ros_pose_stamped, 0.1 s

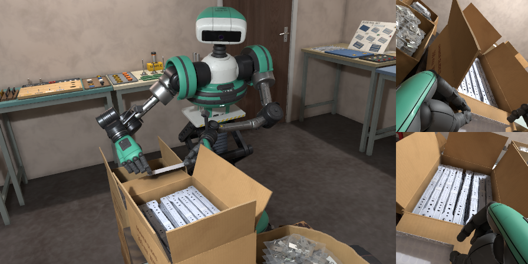R 450 -501 939, 8 41 -91, 99 -10 4, 7, tips 15 31 124, 15 62 125, 6 44 74, -10 40 66, -21 39 60. L 447 -361 923, 15 -97 -21, -98 -18 11, 0, tips 16 -43 124, 18 -52 126, 7 -45 63, -10 -43 56, -22 -42 51. Base. Camera 1391 -742 1483, -83 38 -40, 44 90 -5
right_pose: {position: {x: 0.4504, y: -0.5011, z: 0.9390}, orientation: {x: -0.722, y: -0.658, z: -0.172, w: 0.127}}
right_gripper: {position: 0.0073}
right_thumb: {thumb_x: 0.0152, thumb_y: 0.0307, thumb_z: 0.1245}
right_index: {index_x: 0.0154, index_y: 0.0621, index_z: 0.1252}
right_middle: {middle_x: 0.0065, middle_y: 0.0438, middle_z: 0.0741}
right_ring: {ring_x: -0.0100, ring_y: 0.0400, ring_z: 0.0661}
right_little: {little_x: -0.0212, little_y: 0.0394, little_z: 0.0597}
left_pose: {position: {x: 0.4465, y: -0.3606, z: 0.9233}, orientation: {x: 0.619, y: -0.471, z: 0.453, w: 0.436}}
left_gripper: {position: 0.0000}
left_thumb: {thumb_x: 0.0161, thumb_y: -0.0430, thumb_z: 0.1240}
left_index: {index_x: 0.0184, index_y: -0.0523, index_z: 0.1257}
left_middle: {middle_x: 0.0065, middle_y: -0.0447, middle_z: 0.0629}
left_ring: {ring_x: -0.0104, ring_y: -0.0428, ring_z: 0.0557}
left_little: {little_x: -0.0221, little_y: -0.0416, little_z: 0.0507}
base: {forward: 0.0000, left: 0.0000, turn_left: 0.000}

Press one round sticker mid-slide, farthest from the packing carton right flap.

right_pose: {position: {x: 0.4506, y: -0.4944, z: 0.9434}, orientation: {x: -0.690, y: -0.693, z: -0.169, w: 0.126}}
right_gripper: {position: 0.0068}
right_thumb: {thumb_x: 0.0152, thumb_y: 0.0306, thumb_z: 0.1238}
right_index: {index_x: 0.0155, index_y: 0.0616, index_z: 0.1254}
right_middle: {middle_x: 0.0064, middle_y: 0.0439, middle_z: 0.0741}
right_ring: {ring_x: -0.0100, ring_y: 0.0399, ring_z: 0.0660}
right_little: {little_x: -0.0208, little_y: 0.0395, little_z: 0.0599}
left_pose: {position: {x: 0.4466, y: -0.3605, z: 0.9232}, orientation: {x: 0.620, y: -0.471, z: 0.453, w: 0.435}}
left_thumb: {thumb_x: 0.0212, thumb_y: -0.0610, thumb_z: 0.1170}
left_index: {index_x: 0.0197, index_y: -0.0339, index_z: 0.1176}
left_middle: {middle_x: 0.0066, middle_y: -0.0448, middle_z: 0.0629}
left_ring: {ring_x: -0.0107, ring_y: -0.0422, ring_z: 0.0562}
left_little: {little_x: -0.0215, little_y: -0.0417, little_z: 0.0515}
